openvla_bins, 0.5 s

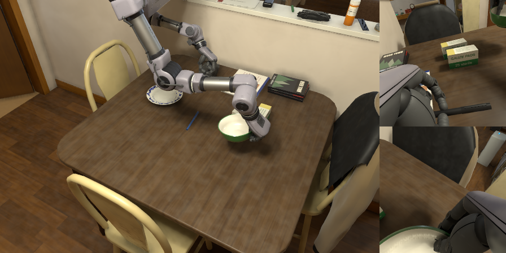R 250 21 1255, -18 42 89, 91 41 -1, 0, tips 14 40 124, 21 53 126, 5 53 124, -11 49 122, -29 49 110. L 86 -271 1643, -15 93 34, -92 -25 29, 0, tips 16 -34 107, 21 -52 110, 5 -45 62, -12 -43 56, -28 -40 51. Base. Camera 1752, 0 -75 -67

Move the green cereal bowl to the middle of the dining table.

128 128 128 128 128 128 0 128 128 128 128 127 127 128 130 129 129 127 128 128 128 128 128 128 128 128 128 128 1 128 128 128 128 128 128 128 128 128 128 128 128 128 128 128 77 210 138
